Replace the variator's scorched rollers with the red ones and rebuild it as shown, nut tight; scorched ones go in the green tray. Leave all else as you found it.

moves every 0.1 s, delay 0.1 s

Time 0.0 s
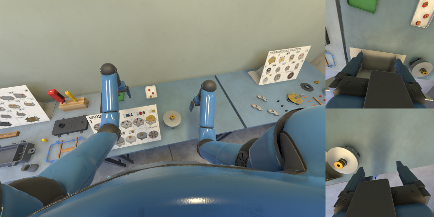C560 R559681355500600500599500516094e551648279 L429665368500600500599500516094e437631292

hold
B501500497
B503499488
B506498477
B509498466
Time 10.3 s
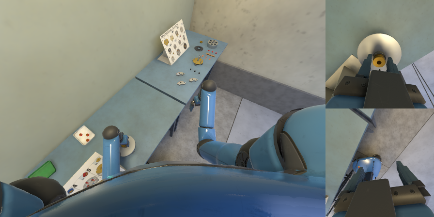C560 R559681355500600500599500516094e551648279 L434701298500600500598500482044e444650219

L500500500500532500500
L500500500500511500500
hold
hold
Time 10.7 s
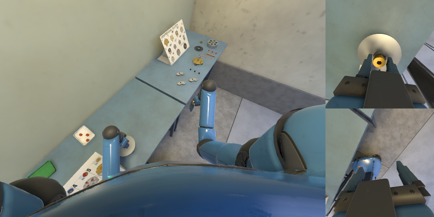C560 R559681355500600500599500516094e551648279 L434701298500600500589500455036e444650219

L500500499
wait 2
L500500499500476500500
L500500499500453500500
L500500499500445500500
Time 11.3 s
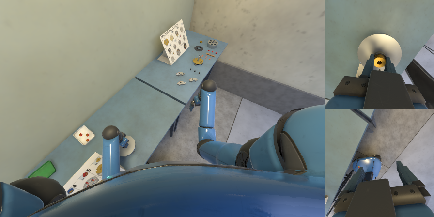C560 R559681354500600500599500516094e551648279 L434701298500600500595500468032e444650219

L501500499500445500500
L501500499500445500500
L501500499500444499500
L501500499500444499500
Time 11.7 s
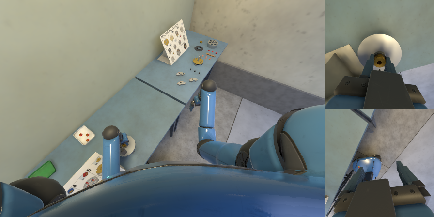C560 R559681355500600500599500516094e552648279 L434701298500600500587500549032e445650219

L501500499500445499500
L501500499500444500500
L501500500500444500500
L500500500500445500500
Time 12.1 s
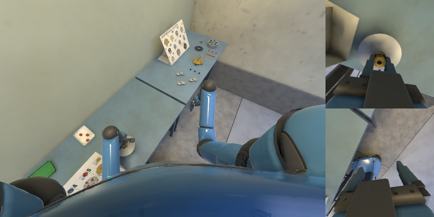C560 R559681355500600500599500516094e551648279 L434701298500600500510500600031e444650219

L500500500500444500500
L500500500500444500500
L500500500500445500500
L500500500500445500500
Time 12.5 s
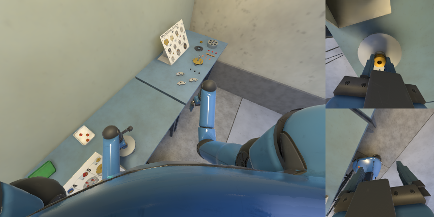C560 R559681355500600500599500516094e551648279 L434701298500600500440500580031e444650219

L500500500500448500513
L500500500500468500500
L501500500500489500500
hold
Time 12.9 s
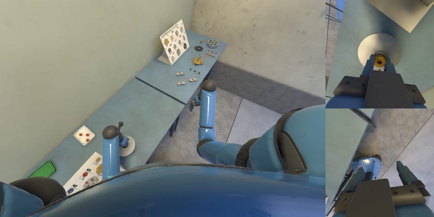C560 R559681355500600500599500516094e551648279 L434701298500600500403500523038e444650219

L500500500500504500500
L499499500500524500500
L500499500500544500500
L500500500500554500500
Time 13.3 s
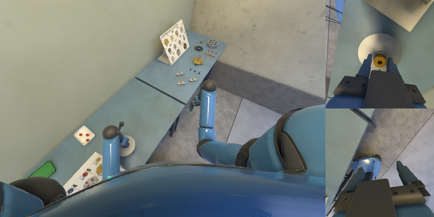C560 R559681355500600500599500516094e551648279 L434701298500600500411500545044e444650219

L500500499500556500500
L500500499500555500500
L500500500500555499500
L500500500500556499500
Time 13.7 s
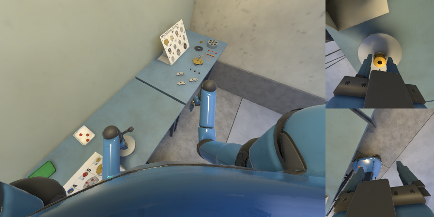C560 R559681355500600500599500516094e551648279 L434701298500600500464500593044e444650219

L500499500500556500500
L500499500500555500500
L500500500500555500500
L500500500501556500500
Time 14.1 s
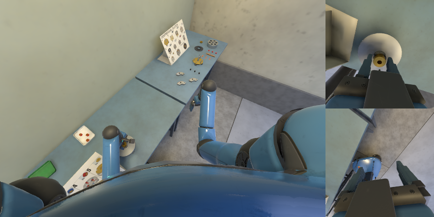C560 R559681355500600500599500516094e551648279 L434701298500600500555500584044e444650219

L500500500500556500500
L500500500500555500500
L500500500500555500500
L500500500500555500500
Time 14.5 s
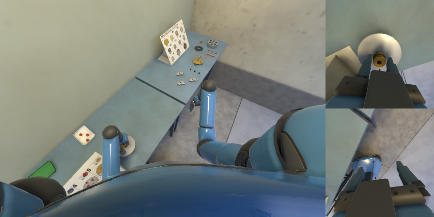C560 R559681355500600500599500516094e551648279 L434701298500600500597500524044e444650219

L500499500500552500476
L500499500500532500500
L500500500500511500500
hold
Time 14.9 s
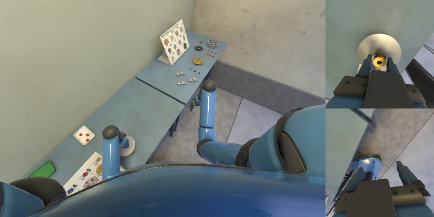C560 R559681355500600500599500516094e551648279 L434701298500600500590500456043e444650219

hold
hold
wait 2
L500500499500476500500
L500500499500453500500
